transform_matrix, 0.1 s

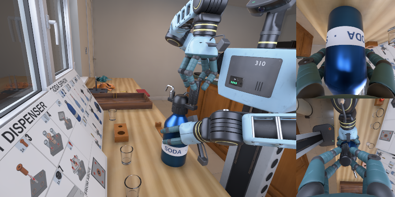R 431 39 1164, 0 0 -100, 99 -14 0, 18, tips 18 -17 131, 19 17 131, -19 17 131, -19 -17 131. L 442 1 969, -6 -82 -57, 100 -8 1, 84, tips 19 49 132, 19 -51 132, -19 -51 132, -19 51 132. Base. Camera 758 378 1253, -43 -85 -31, -90 43 7
right matrix: 0.137 0.991 -0.001 0.431 0.991 -0.137 -0.003 0.039 -0.003 0.000 -1.000 1.164; gripper: 0.018; thumb: 0.018 -0.017 0.131; index: 0.019 0.017 0.131; middle: -0.019 0.017 0.131; ring: -0.019 -0.017 0.131
left matrix: 0.055 0.997 -0.062 0.442 0.563 -0.083 -0.822 0.001 -0.824 0.010 -0.566 0.969; gripper: 0.084; thumb: 0.019 0.049 0.132; index: 0.019 -0.051 0.132; middle: -0.019 -0.051 0.132; ring: -0.019 0.051 0.132
base: 0.000 0.000 0.000

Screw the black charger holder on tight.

right matrix: -0.471 0.882 0.000 0.432 0.882 0.471 -0.004 0.039 -0.004 -0.001 -1.000 1.163; middle: -0.019 0.016 0.131
left matrix: 0.048 0.997 -0.067 0.442 0.565 -0.082 -0.821 0.001 -0.824 0.002 -0.567 0.967; gripper: 0.069; thumb: 0.019 0.000 0.123; index: 0.020 0.013 0.110; middle: -0.018 0.020 0.107; ring: -0.018 -0.013 0.111
